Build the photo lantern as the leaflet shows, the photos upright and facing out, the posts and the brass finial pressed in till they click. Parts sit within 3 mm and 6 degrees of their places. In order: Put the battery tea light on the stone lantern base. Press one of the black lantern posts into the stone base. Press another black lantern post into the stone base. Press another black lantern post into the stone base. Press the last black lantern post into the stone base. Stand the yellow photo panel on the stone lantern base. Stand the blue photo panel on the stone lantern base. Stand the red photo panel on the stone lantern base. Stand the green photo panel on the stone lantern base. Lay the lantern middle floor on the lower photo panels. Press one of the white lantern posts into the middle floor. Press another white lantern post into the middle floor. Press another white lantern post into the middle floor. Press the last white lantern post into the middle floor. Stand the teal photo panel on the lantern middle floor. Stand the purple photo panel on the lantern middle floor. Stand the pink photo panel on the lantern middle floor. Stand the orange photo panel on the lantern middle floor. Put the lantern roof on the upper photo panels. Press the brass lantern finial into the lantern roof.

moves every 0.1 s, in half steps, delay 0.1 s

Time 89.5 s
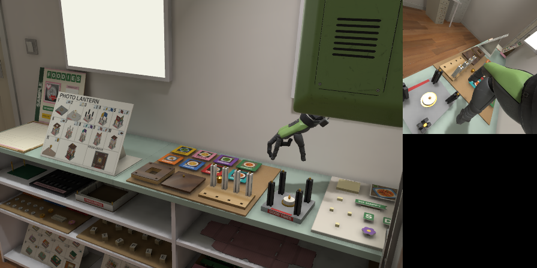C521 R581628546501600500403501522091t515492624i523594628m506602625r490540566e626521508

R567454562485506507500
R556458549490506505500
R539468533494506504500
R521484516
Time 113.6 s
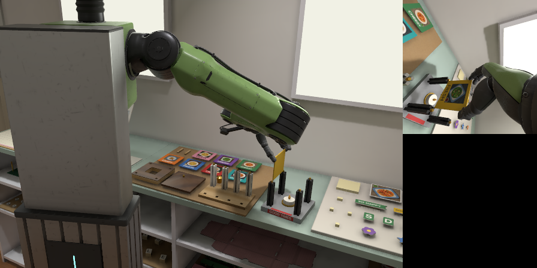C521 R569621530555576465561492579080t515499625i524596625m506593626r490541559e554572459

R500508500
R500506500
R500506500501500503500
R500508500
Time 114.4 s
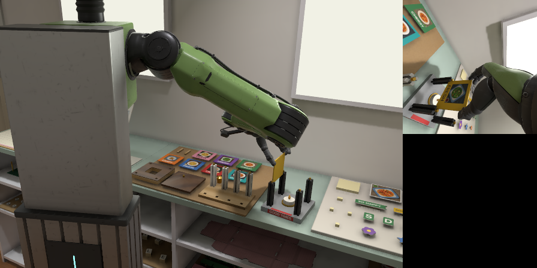C521 R569625530552578466561493579080t515499625i524596625m506593626r490541559e553573458

hold
R500500500500500500500
hold
R500504500
R500510500501500503500
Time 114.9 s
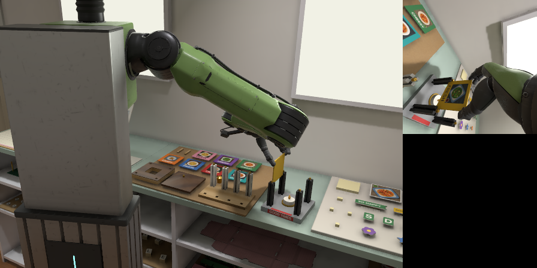C521 R569625530552578467561493579080t515499625i524596625m506593626r490541559e553572458

R500518500503500503500
R500524500504500506500
R500528500506500507500
R501530498506500507500
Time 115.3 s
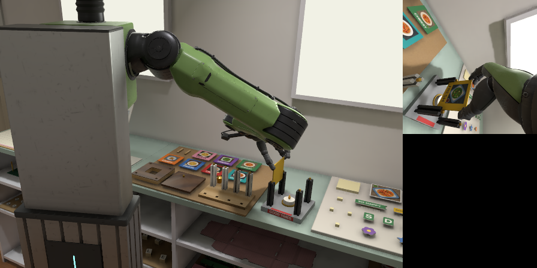C521 R569630530549581469562493578080t515499625i524596625m506593626r490541559e552574457

R501530498506500507500
R498528499506500507500
R498524499506500507500
R500520500504500506500
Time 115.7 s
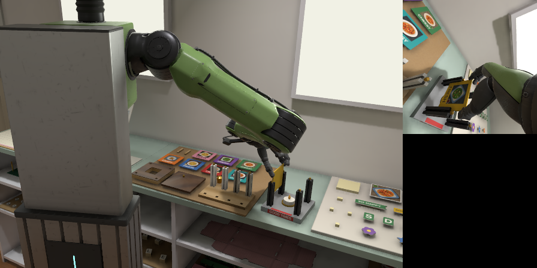C521 R569636530545585472562493578080t515499625i524596625m506593626r490541559e551575455

R500516500503500503500
R500510500t500505500i500496500
Rt500502500i500499500
R500500500500500500500t500499500i500501500m500501500
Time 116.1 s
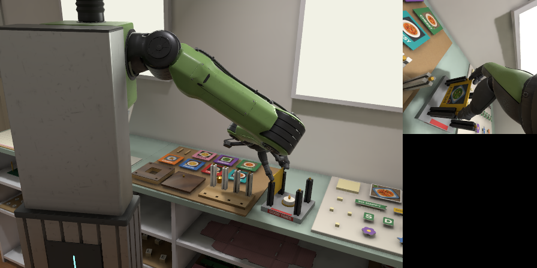C521 R569639530543586473562494578081t515499624i524597625m506593626r490541559e550576454

Rt500498500i500502500m500503500
Rt500496500i500503500m500504500
Rt500496500i500504500m500505500
Rt500496500i500502500m500506500r500499503
Rt500497500m500505500r500499505
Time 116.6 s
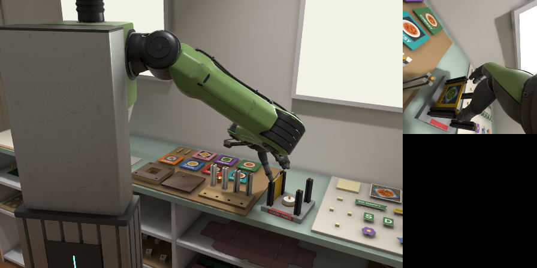C521 R569638530543586473562494578090t515494624i524602625m506598626r490541559e551576454

Rr500499505
hold
Rr500500502
hold
hold
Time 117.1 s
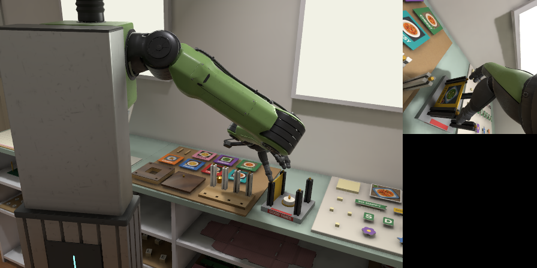C521 R569638530543586473562494578094t515492624i524601625m506602626r490540565e551576454

R497480501502500496500
R501462503503498493500
R515460507505490489500
R527468513505482489500
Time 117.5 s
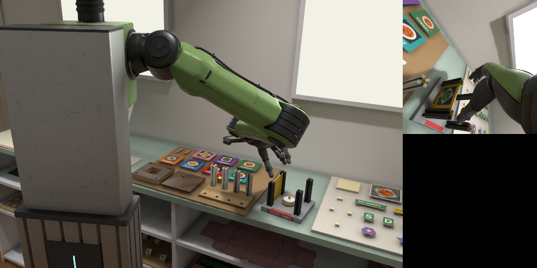C521 R570632531548585476559489580094t515492624i524601625m506602626r490540566e555567456

R530478516503482493500
R524488515502486496500
R514496508501492498500
R503498503
